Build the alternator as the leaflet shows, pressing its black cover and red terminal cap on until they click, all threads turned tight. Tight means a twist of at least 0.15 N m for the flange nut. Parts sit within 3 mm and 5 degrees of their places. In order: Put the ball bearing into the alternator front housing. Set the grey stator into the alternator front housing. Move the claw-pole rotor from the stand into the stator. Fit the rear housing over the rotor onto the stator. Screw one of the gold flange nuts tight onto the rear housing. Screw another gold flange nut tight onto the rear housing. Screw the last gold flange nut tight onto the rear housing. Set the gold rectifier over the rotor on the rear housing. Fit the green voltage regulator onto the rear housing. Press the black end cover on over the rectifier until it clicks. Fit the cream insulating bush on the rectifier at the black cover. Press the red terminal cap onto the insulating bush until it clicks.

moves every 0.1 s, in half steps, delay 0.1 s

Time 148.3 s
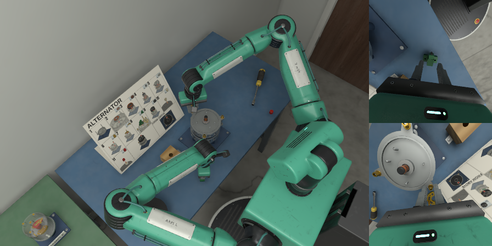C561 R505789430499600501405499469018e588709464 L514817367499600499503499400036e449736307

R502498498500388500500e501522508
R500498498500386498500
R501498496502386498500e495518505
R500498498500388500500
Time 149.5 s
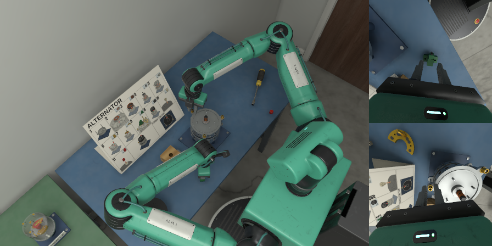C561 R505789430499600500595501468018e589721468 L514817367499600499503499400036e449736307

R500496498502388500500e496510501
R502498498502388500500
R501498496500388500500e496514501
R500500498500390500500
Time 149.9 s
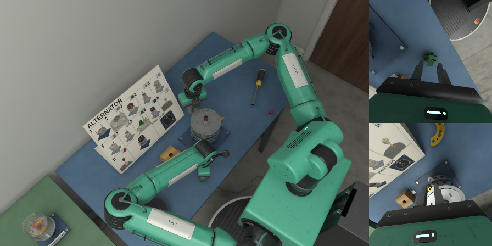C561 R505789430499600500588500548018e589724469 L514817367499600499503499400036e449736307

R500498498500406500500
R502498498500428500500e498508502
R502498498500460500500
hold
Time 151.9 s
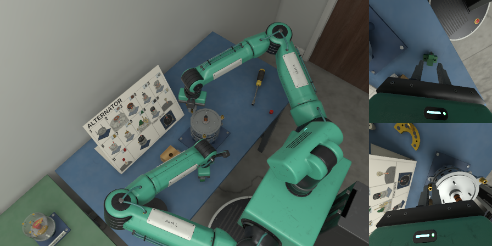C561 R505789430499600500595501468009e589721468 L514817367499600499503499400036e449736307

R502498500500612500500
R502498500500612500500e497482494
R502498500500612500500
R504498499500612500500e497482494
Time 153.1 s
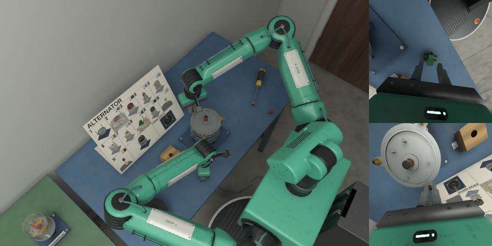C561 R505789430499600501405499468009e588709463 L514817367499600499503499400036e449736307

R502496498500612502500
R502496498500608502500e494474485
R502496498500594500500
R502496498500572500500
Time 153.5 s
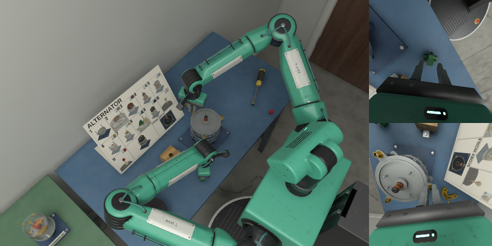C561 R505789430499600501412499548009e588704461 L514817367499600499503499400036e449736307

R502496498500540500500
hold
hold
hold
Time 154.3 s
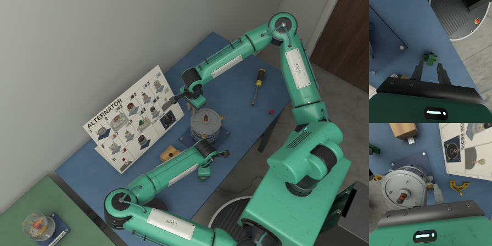C561 R505789430499600501434499575018e587702460 L514817367499600499503499400036e449736307

R500500498500476500500
R500500498500432500500e497514508
R500498498502400500500
R502498498502388500500
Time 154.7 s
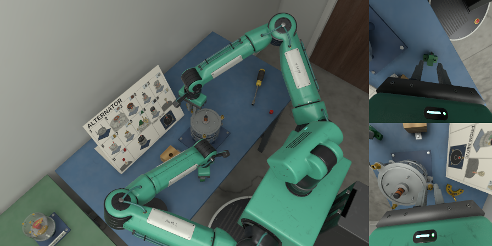C561 R505789430499600501413499550018e588704461 L514817367499600499503499400036e449736307

R502500498500386500500e500528512
R500498498500386498500
R500496498502388498500
R500498498500388500500e499524510
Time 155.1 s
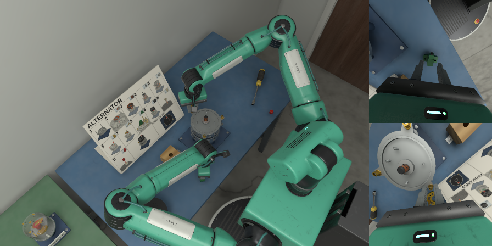C561 R505789430499600501405499469018e588709463 L514817367499600499503499400036e449736307

R503500496500388500500
R501498496500388500500e499520508
R500498498502388498500
R500498498502386500500e497520506
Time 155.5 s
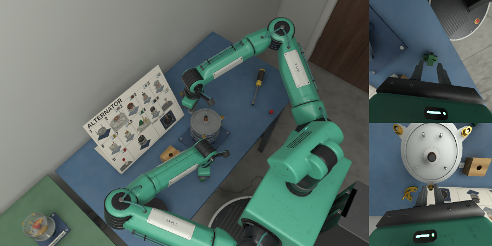C561 R505789430498600501459500409018e589714465 L514817367499600499503499400036e449736307

R502500498500386500500
R502498498500388498500e499518506
R501498496502388498500
R501498496502388500500e496516503
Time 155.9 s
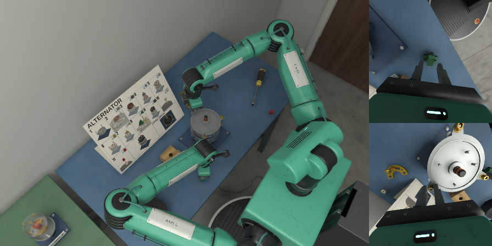C561 R505789430499600500540501408018e589718467 L514817367499600499503499400036e449736307

R501498496500388500500
R500498498500386500500e497516504
R500498498500386500500
R502498498502388500500e497516504
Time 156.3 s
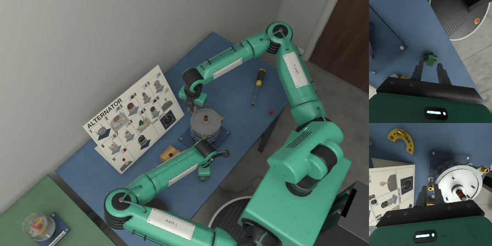C561 R505789430499600500595501468018e589721468 L514817367499600499503499400036e449736307

R502498498502388500500
R500498498502388500500e496512501
R500498498500388498500
R500498498500388498500e494512501
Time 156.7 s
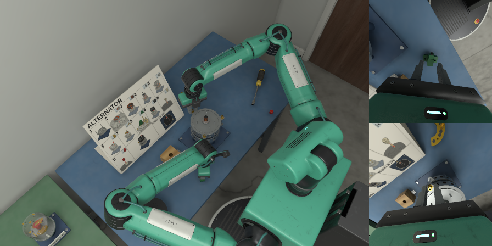C561 R505789430499600500588501548018e589724469 L514817367499600499503499400036e449736307

R500498498500398500500
R503498496502416502500
R503498496500444500500
R500498498500474500500e498498500
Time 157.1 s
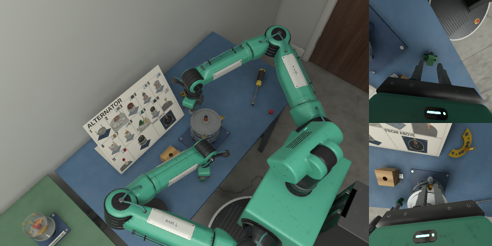C561 R505789430499600500537500593018e589727469 L514817367499600499503499400036e449736307

hold
hold
R503498496500502500482
hold
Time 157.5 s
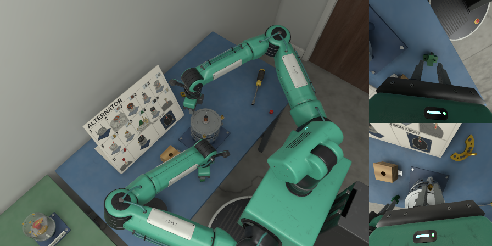C561 R505789430499600500531500595018e589726469 L514817367499600499503499400036e449736307

hold
hold
R500498498500522500500
R500498498500562500500
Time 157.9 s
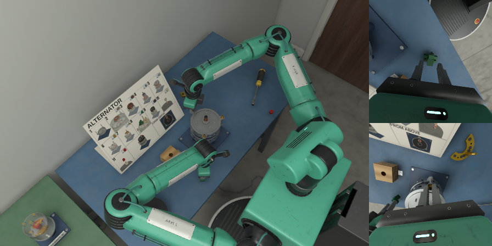C561 R505789430499600500533500594009e589726469 L514817367499600499503499400036e449736307

R500498498500592500500e496492497
R500498498500602500500
R500498498500604500500e497486496
R502498498500604500500
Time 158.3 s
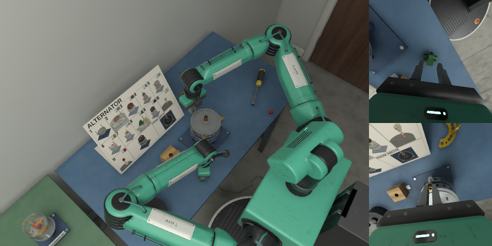C561 R505789430499600500584501554009e589725469 L514817367499600499503499400036e449736307

R502498500500602500500
R502498500500602500500e497486496
R502498500500604502500
R502498500500604500500
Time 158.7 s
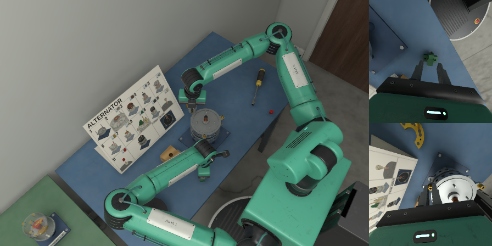C561 R505789430499600500598501481009e589722468 L514817367499600499503499400036e449736307

R502498500500604500500e497488496
R502498500500604500500
R502498500500602500500e495484493
R502498500500602500500
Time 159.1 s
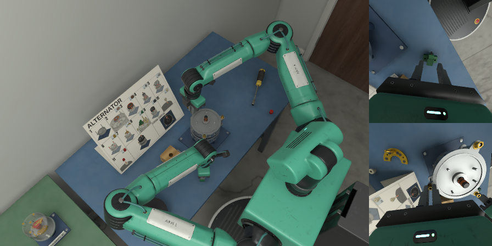C561 R505789430499600500558501418009e589720467 L514817367499600499503499400036e449736307

R502498500500604500500
R504498499500604500500e497484494
R504498499500604500500
R504498499500602500500e497482494
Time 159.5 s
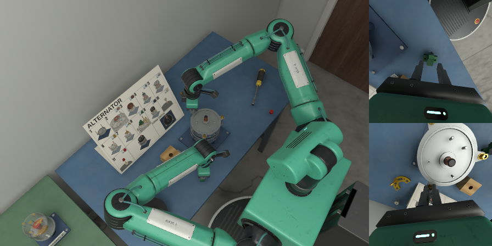C561 R505789430499600501485500401009e589716466 L514817367499600499503499400036e449736307

R504498499500602500500
R504498499500604500500e495482491
R504498499500604500500
R504498499500602500500e495480491
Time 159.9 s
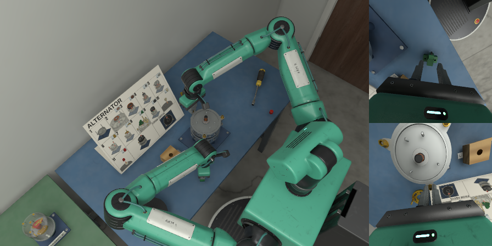C561 R505789430499600501421500439009e589712465 L514817367499600499503499400036e449736307

R502498498500592500500
R502498498500578500500
R502498498500554500500
hold
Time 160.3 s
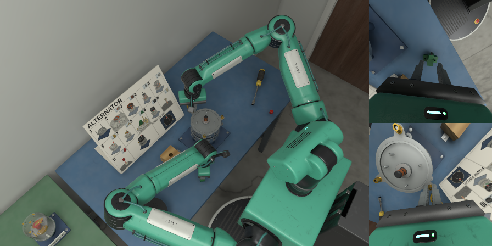C561 R505789430499600501400499496009e588709463 L514817367499600499503499400036e449736307

hold
R502498498500502500500
hold
R502498498500520500500e497492496
R502498498500550500500
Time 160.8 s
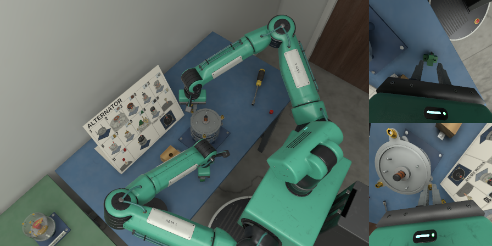C561 R505789430499600501400499503010e588708463 L514817367499600499503499400036e449736307

R502498498500564500500
R502498498500558500500
R502498498500538500500
R502498498502518500500
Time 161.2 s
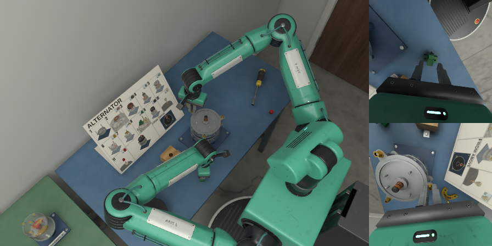C561 R505789430499600501409499542010e588706462 L514817367499600499503499400036e449736307

hold
R502498498500500500500
hold
hold
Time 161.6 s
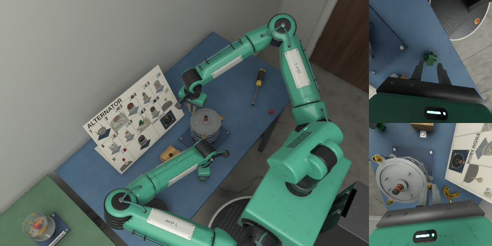C561 R505789430499600501411499546010e588706462 L514817367499600499503499400036e449736307

R502498498500500500516
Re495496495
hold
hold
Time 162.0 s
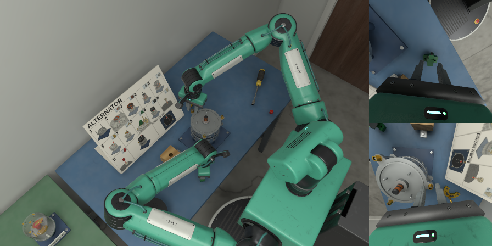C561 R505789430499600501411499546026e588705461 L514817367499600499503499400036e449736307

R500490498 L499492496
R500476498 L497480494
R501464492502496500500 L492466485e493476475
R504462484502486500500 L481454473502500500500e490466454
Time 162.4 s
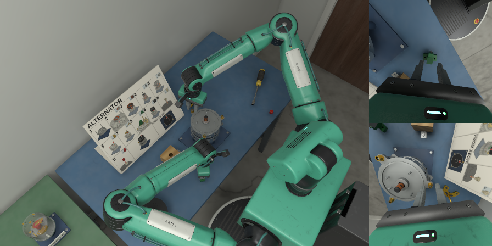C561 R505786430499600501411499546026e588704461 L513814366499600499503499400036e449735306

R507466477500470500500 L469446460502500500540
R512474469500450500500 L460442448500500500540
R513482463500434500500e498502502 L459446446500500498540
R513486461500422500500e496504501 L462454451500500498540
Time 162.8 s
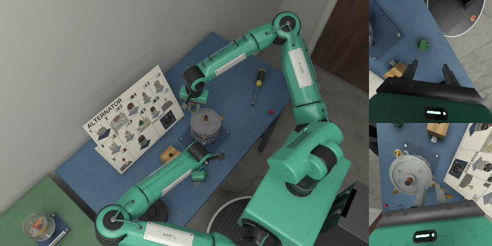C561 R507780425499600501402499520026e590702461 L506803358499600500503500400077e447728293

R515486462500416498500e496508503 L469462458500500500526
R517488462500414498500e495514505 L476468467
R515490464500414500500e493514505 L481474475
R515492464500414500500e491514505 L486484482
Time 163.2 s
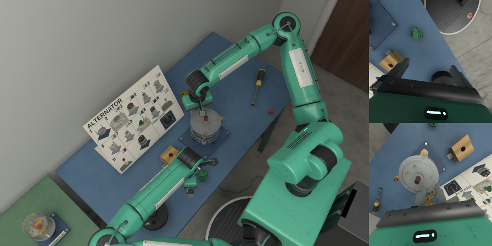C561 R510777417499600501409499459026e590704461 L500795349500600501503501400110e445724277

R515492462500414500500e490512503 L493490489
R515494460498414500500e490512503
R517496460500416498500e486512502
R517500462500416498500e484514502
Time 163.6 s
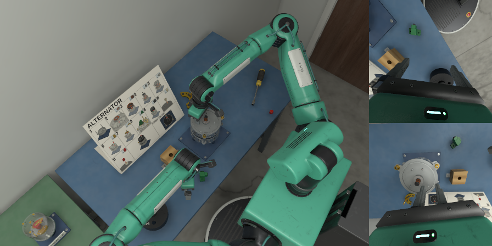C561 R513776409498600500451499413026e588706462 L498793348500600500503500400110e445723273

R515504462500414500500e482518502
R515510462500414500500e482520502
R514518468500422500500e480522501
R511526475500434500500e481524504
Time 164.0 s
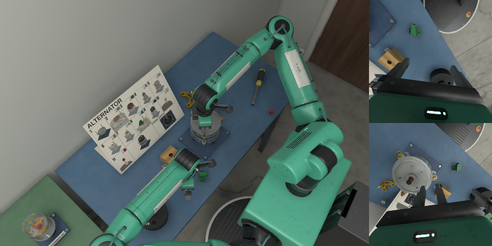C561 R516778401499600500512500401026e585709462 L498793348500600500503500400110e445723273

R508534483500452500500
R505538491500472500500
R503536496500488500500
R502528498
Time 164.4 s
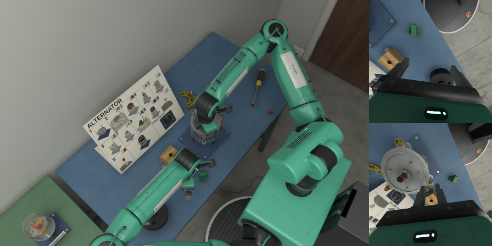C561 R517786398499600500541501409026e582714463 L498793348500600500503500400110e445723273

R502518498500500500474
hold
hold
hold
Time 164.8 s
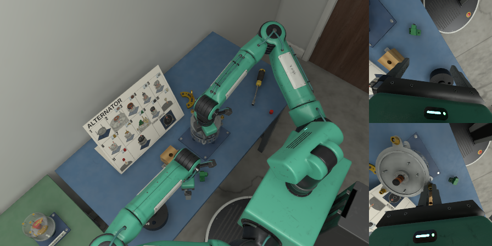C561 R517789398499600500542500409009e581716463 L498793348500600500503500400110e445723273

R502500500500516500500
R502500500500544500500e499490496
R502500500500566500500
R502500500500574500500
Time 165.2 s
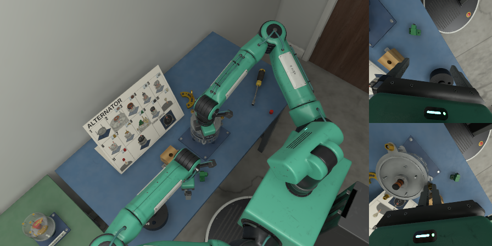C561 R517789398499600500522500402009e581715463 L498793348500600500503500400110e445723273

R502500498500568500500
R502500498500554500500e499488494
R502500498500536500500
R502500498500518500500
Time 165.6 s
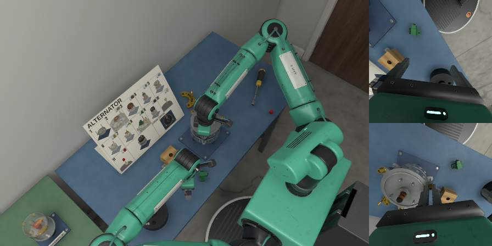C561 R517789398499600500479500402010e581712462 L498793348500600500503500400110e445723273

hold
R500500498500502500500
hold
R500500498500500500516
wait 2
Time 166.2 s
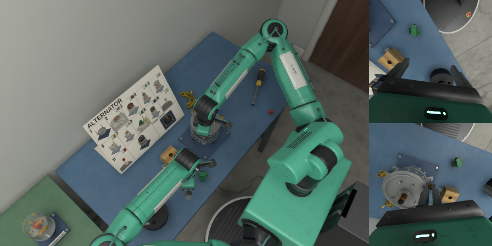C561 R517789398499600500474500403010e581712462 L498793348500600500503500400110e446723273

hold
hold
hold
hold
hold
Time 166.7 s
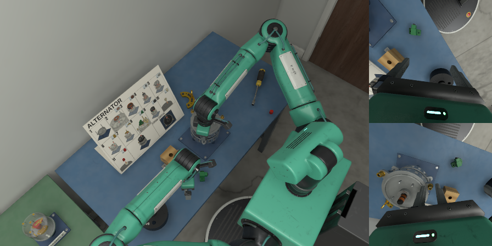C561 R517789398499600500474500403026e580712462 L498793348500600500503500400110e446723273

R502488500
R502472500
R499456506
R498448516
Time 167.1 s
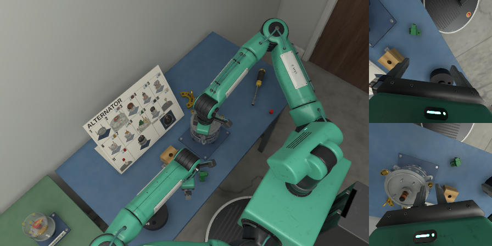C561 R517785399499600500474500403026e581711462 L498793348500600500503500400110e446723273

R495450538500498502500
R491462565e543498514
R488480587500496500508
R487498597502494500500
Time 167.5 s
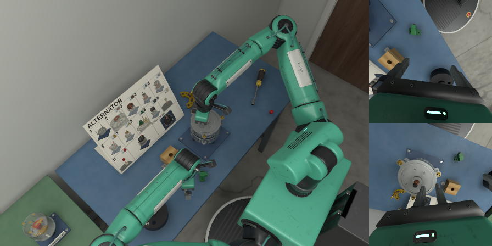C561 R515776409498600500475500403026e588709463 L498793348500600500503500400110e445723273

R485512601502494500500
R485520601500494500500
R487530599500494500500e520530515
R487536597502494500500
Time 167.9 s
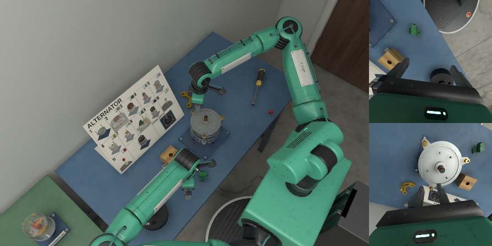C561 R512779431499600499480499402034e596715468 L498793348500600500503500400110e445723273

R486540593502494500500
R486546591502494500500
R486550589502494500500
R486554587e493528505
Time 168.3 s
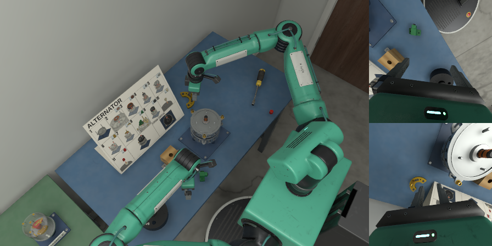C561 R508789451499600500485500401034e599722470 L498793348500600500503500400110e445723273

R487556579500496500500
R491556567500494500500
R493550554502494502500
R495544540502494502500
